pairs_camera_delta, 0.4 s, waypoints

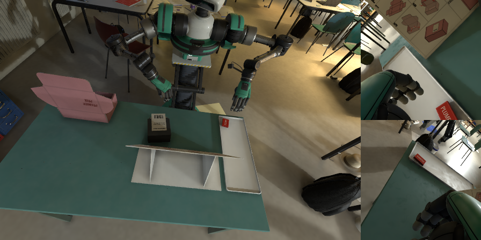R -89 -128 874, -13 62 78, 98 22 -1, 10, tips 15 34 125, 21 60 125, 4 59 125, -12 61 121, -28 62 109. L 301 -93 924, -13 61 78, 26 -74 62, 72, tips 15 -3 125, 21 -90 126, 4 -90 125, -13 -91 122, -27 -92 108. Base. Camera 1557, 13 -61 -78

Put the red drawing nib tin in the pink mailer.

R: position x=-1 y=+1 z=+0 grip=-1 thumb thumb_x=+0 thumb_y=+0 thumb_z=+0 index index_x=+0 index_y=+0 index_z=+0 middle middle_x=+0 middle_y=+0 middle_z=+0 ring ring_x=+0 ring_y=+0 ring_z=+0 little little_x=+0 little_y=+1 little_z=+0 | L: position x=-13 y=+82 z=+42 grip=+1 thumb thumb_x=+0 thumb_y=+0 thumb_z=+0 index index_x=+0 index_y=+1 index_z=+0 middle middle_x=+0 middle_y=+1 middle_z=+0 ring ring_x=+0 ring_y=+0 ring_z=+0 little little_x=+0 little_y=+0 little_z=+0 | base forward=+0 left=+0 turn_left=+0.0
